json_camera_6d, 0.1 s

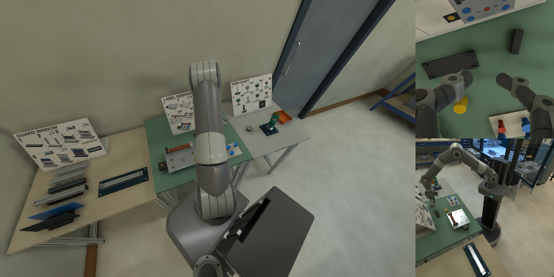R 20 -112 1070, 0 61 80, 100 -4 3, 32, tips 0 -29 176, 30 122 159, 0 26 178, -30 125 157. Base. Head -45 53. Camera 884, 0 -60 -80
{"arm": {"position": [0.020, -0.112, 1.070], "rotation": [-0.053, -0.794, 0.606, 0.999, -0.044, 0.030], "gripper": 0.032, "thumb": [0.000, -0.029, 0.176], "index": [0.030, 0.122, 0.159], "middle": [0.000, 0.026, 0.178], "ring": [-0.030, 0.125, 0.157]}, "base": [0.000, 0.000, 0.000], "head": [-0.792, 0.925]}

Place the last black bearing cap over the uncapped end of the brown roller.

{"arm": {"position": [0.058, -0.132, 1.090], "rotation": [-0.018, -0.800, 0.599, 1.000, -0.016, 0.008], "gripper": 0.031, "thumb": [0.000, -0.028, 0.176], "index": [0.030, 0.126, 0.156], "middle": [0.000, 0.027, 0.178], "ring": [-0.030, 0.125, 0.157]}, "base": [0.000, 0.000, 0.000], "head": [-0.792, 0.925]}
